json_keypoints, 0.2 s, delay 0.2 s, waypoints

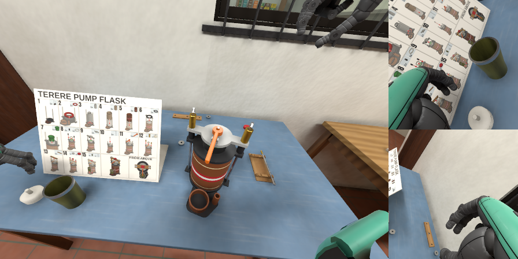R 433 -375 471, 28 20 -94, 77 54 35, 30, tips 15 24 124, 24 69 126, 6 69 125, -10 40 66, -22 39 59. L 515 367 113, 1 -2 -100, -43 90 -2, 68, tips 15 -5 124, 24 -88 125, 6 -88 125, -10 -40 66, -21 -39 60. Base. Head -19 27. Camera 189 -29 473, 71 -29 -64, -31 -95 7
{"right": {"points": [398.9, -399.1, 583.3, 413.6, -388.5, 462.0, 452.3, -361.4, 479.5], "thumb": [15.0, 23.9, 124.3], "index": [23.6, 69.1, 125.6], "middle": [6.4, 69.3, 125.2], "ring": [-10.0, 40.0, 66.0], "little": [-21.5, 39.0, 59.4]}, "left": {"points": [513.8, 368.7, 233.1, 495.8, 406.6, 112.4, 533.3, 327.1, 113.9], "thumb": [15.2, -5.4, 124.4], "index": [23.8, -88.4, 125.4], "middle": [6.2, -88.3, 125.3], "ring": [-10.0, -40.0, 66.5], "little": [-21.4, -38.6, 59.7]}, "base": [0.0, 0.0, 0.000], "head": [-0.327, 0.474]}

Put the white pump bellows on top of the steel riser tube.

{"right": {"points": [399.6, -398.5, 583.4, 413.2, -388.3, 461.8, 452.6, -360.8, 479.3], "thumb": [15.1, 23.6, 124.3], "index": [23.5, 69.7, 125.6], "middle": [6.4, 69.1, 125.2], "ring": [-10.2, 39.4, 64.4], "little": [-21.4, 39.3, 59.5]}, "left": {"points": [516.4, 367.1, 201.6, 499.4, 406.9, 81.3, 535.2, 326.3, 81.9], "thumb": [15.3, -5.4, 124.4], "index": [23.9, -87.3, 125.3], "middle": [6.2, -88.6, 125.3], "ring": [-10.1, -40.1, 66.6], "little": [-21.1, -38.5, 59.6]}, "base": [0.2, 0.6, 0.000], "head": [-0.320, 0.477]}
